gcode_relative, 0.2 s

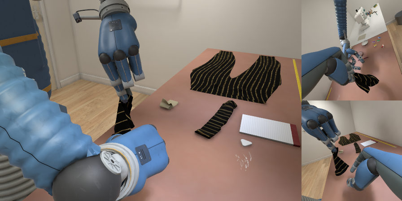R 672 -40 127, -62 34 -71, 47 88 0, 15, tips 26 46 198, 29 104 200, 11 70 119, -18 65 106. L 618 68 245, 21 6 -98, -56 82 -7, 0, tips 21 -60 199, 32 -79 199, 11 -72 101, -18 -69 90. Camera 952 -403 521, -42 78 -46, 88 47 0

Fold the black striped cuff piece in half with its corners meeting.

T1 G91 G1 X1.4 Y8.6 Z5.8 A-1.5 B-0.1 C0.0 S15.4
T2 G91 G1 X-1.2 Y-2.1 Z0.9 A0.2 B0.0 C-7.6 S0.0
